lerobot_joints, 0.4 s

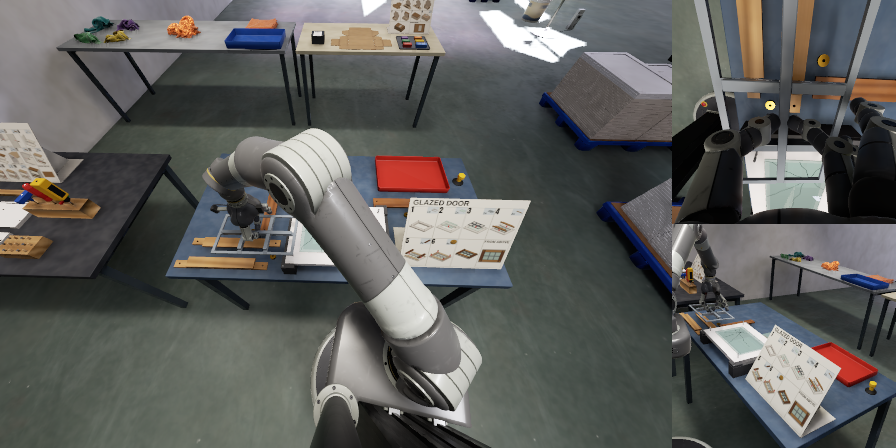R joints -56 46 6 83 -22 61 38, 379 549 960, 0 -1 -100, 99 16 0, 8, tips 0 -17 175, 30 94 176, 0 14 178, -30 94 176. Torso joints 824. Base. Head 11 57. Camera 9 171 1680, 53 10 -84, 19 -98 0
{"j1.pos": -56.1, "j2.pos": 45.9, "j3.pos": 5.8, "j4.pos": 82.7, "j5.pos": -21.9, "j6.pos": 61.0, "j7.pos": 37.8, "grip.pos": 5, "thumb_x.pos": 0.0, "thumb_y.pos": -16.9, "thumb_z.pos": 175.2, "index_x.pos": 30.3, "index_y.pos": 94.4, "index_z.pos": 175.9, "middle_x.pos": 0.0, "middle_y.pos": 13.9, "middle_z.pos": 177.7, "ring_x.pos": -30.3, "ring_y.pos": 94.3, "ring_z.pos": 176.5, "t1.pos": 823.8, "forward.pos": 0.0, "left.pos": 0.0, "turn_left.pos": 0.0, "pan.pos": 11.1, "tilt.pos": 57.0}

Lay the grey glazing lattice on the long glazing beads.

{"j1.pos": -64.0, "j2.pos": 58.4, "j3.pos": 5.0, "j4.pos": 60.2, "j5.pos": -25.0, "j6.pos": 72.4, "j7.pos": 39.5, "grip.pos": 0, "thumb_x.pos": 0.0, "thumb_y.pos": -0.1, "thumb_z.pos": 167.2, "index_x.pos": 30.3, "index_y.pos": 95.4, "index_z.pos": 175.6, "middle_x.pos": 0.0, "middle_y.pos": -14.8, "middle_z.pos": 163.1, "ring_x.pos": -30.3, "ring_y.pos": 95.0, "ring_z.pos": 176.1, "t1.pos": 823.8, "forward.pos": 0.0, "left.pos": 0.0, "turn_left.pos": 0.0, "pan.pos": 11.1, "tilt.pos": 57.1}
